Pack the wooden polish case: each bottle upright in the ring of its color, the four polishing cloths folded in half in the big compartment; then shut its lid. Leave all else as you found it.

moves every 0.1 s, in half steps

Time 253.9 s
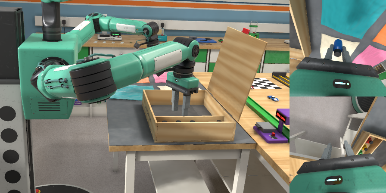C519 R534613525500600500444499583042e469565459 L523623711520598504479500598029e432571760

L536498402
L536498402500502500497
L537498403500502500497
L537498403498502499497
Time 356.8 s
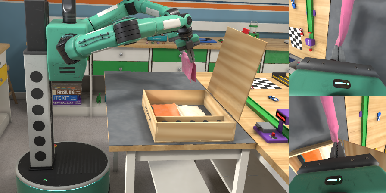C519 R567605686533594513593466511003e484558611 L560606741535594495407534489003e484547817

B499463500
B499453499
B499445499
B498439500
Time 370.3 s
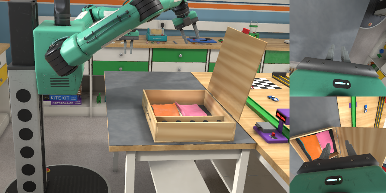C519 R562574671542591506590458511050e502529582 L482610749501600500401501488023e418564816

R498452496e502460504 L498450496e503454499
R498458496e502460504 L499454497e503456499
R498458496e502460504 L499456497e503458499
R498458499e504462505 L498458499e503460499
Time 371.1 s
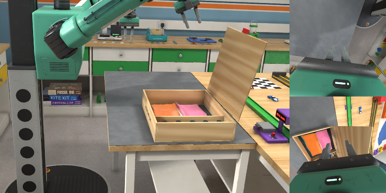C519 R562556671542591506590458511050e502511582 L482592749501600500401501488023e418546816

R499462497e504464505 L499460497e503460499
R497462498e504464505 L497460498e503460499
R497458498e502462504 L497458498e503458499
R498456496e502462504 L497456498e503458499
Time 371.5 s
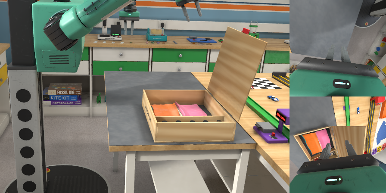C519 R562548671542591506590458511050e502503582 L482583749501600500401501488023e418538816

R498458496e502462504 L499458497e504458500
R498462496e504464505 L499462497e504460500
R498470499e505466503 L499470497e503462499
R498482499e505478503 L497482498e503474499
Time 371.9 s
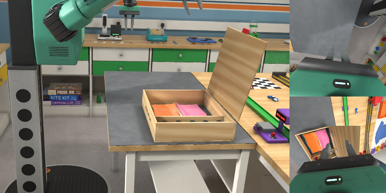C519 R562541671542591506590458511050e502495582 L482576749501600500401501488023e418530816

R498494496498500499500e505494503 L497492498
R498498496e502504504
hold
hold
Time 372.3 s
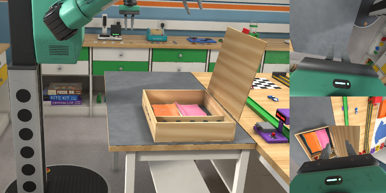C519 R562541671542591505590458512050e502494582 L482576749501600500401501488023e418529816

hold
B500497500
B501488500
B502473500
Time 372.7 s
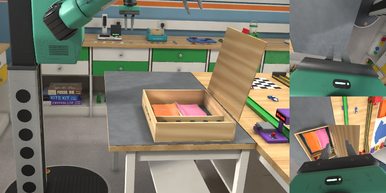C519 R562541669542591504590458512050e502494580 L482577747501600500401501487023e419528815

B502459500
L501494487 B502448500
B503441499
B504439499
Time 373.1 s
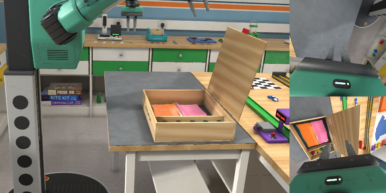C519 R567541644542591505590458511050e506494559 L486576723501600500401501488023e423528794

B504442500
B503448500
B502458500
B501471500
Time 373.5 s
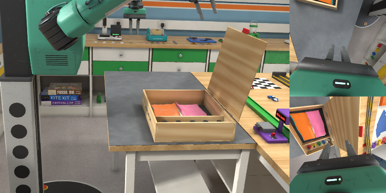C519 R571541624542591505590458511050e510494539 L490576703501600500401501488023e426529773

B501486500
hold
hold
hold
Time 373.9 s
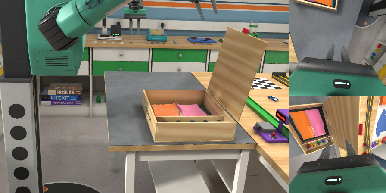C519 R571541624542591505590458512050e510494535 L490576702501600500401501488023e427529769

hold
hold
hold
hold
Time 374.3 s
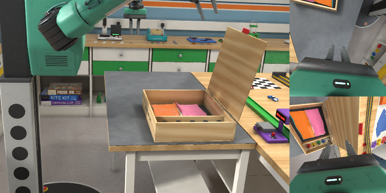C519 R571541623542591505590458511050e510494535 L491576701501600500401501488023e427528769

hold
hold
hold
R505500496
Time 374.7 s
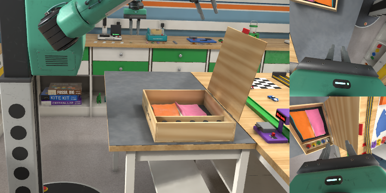C519 R571541624542591505590458511050e510494535 L490576702501600500401501488023e427529769

R515502498500500500497
R525504502
R533504504501500498500
R543504503
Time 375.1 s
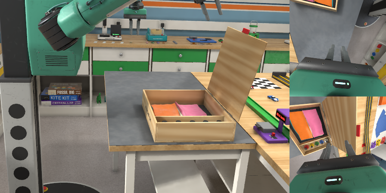C519 R577542624542590505590457511047e512496537 L491576702501600500401501488023e427529769

R550506503501500498497
R553508505
R553508505
R553508505
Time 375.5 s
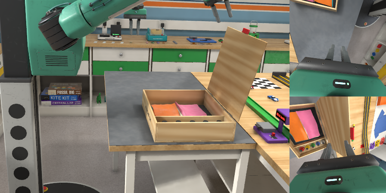C519 R589544626542590505590457511044e515500543 L491576702501600500401501488023e427529769

R553508505501500498496
R553508505
R554508504
R552512504
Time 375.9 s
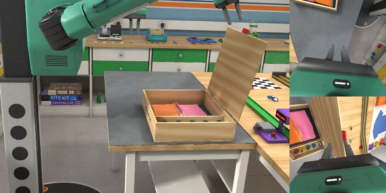C519 R601546627543590505590457511040e518505551 L490576702501600500401501488023e427529769

R547518504
R538528503
R529538502
R522540499502500497500
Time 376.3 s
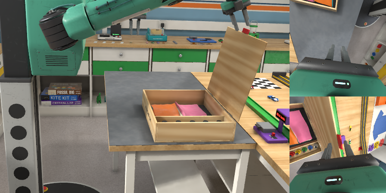C519 R609553628543590505589457511040e521512557 L490576702501600500401501488023e427529769

R514536500
R510524499
R506516499
R501508498
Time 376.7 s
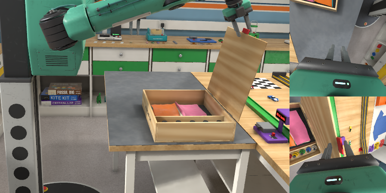C519 R611559629544590506589456511040e522515558 L490576702501600500401501488023e427529769

R499502497
hold
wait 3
R495496497500500500492
R490496496
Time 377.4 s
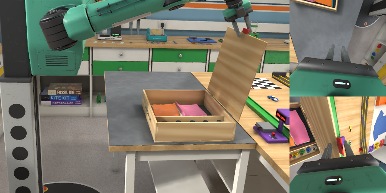C519 R611559629544590506589456511033e522516558 L490576702501600500401501488023e427529769

R486494496500502500500
R486494496
R486496496
R486496496
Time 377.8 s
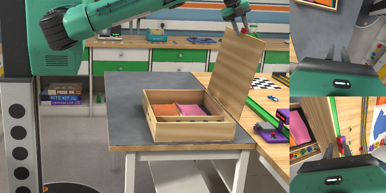C519 R609558629544590505589456510033e522514557 L490576702501600500401501488023e427529769

R486496496
R487496494498500499500
R486496496
R486496496
